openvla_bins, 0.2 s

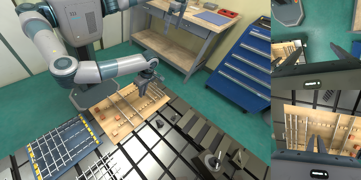R 41 27 746, -9 63 77, -74 47 -47, 13. L 249 -419 836, -8 63 77, 72 -50 48, 128. Base. Camera 662, 8 -63 -77

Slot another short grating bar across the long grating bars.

141 123 140 128 128 128 25 128 128 128 128 128 128 255 128 128 128
